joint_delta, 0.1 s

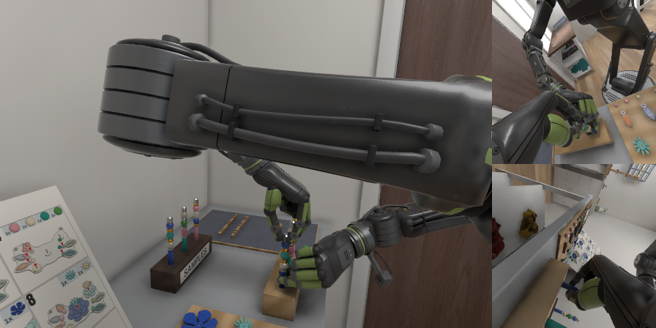R joints 70 -2 -103 67 -15 24 6, 429 278 70, 46 80 -37, -87 50 1, 0, tips 15 37 124, 16 57 125, 7 45 63, -10 43 56, -22 42 51. L joints 103 61 -111 90 133 -77 -88, 431 282 154, 0 1 -100, 30 95 1, 3, tips 15 -37 124, 23 -54 125, 6 -56 125, -10 -43 56, -22 -42 51. Torso joints 471. Base. Camera -65 479 404, 95 -22 -21, -22 -97 3

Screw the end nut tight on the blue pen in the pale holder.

R500501499504500498500500t502515495i503486495m500499501r500499500l501500501 L479411510416501346284497t500491497i499504498m500503498r500500500l500500500 B500500500
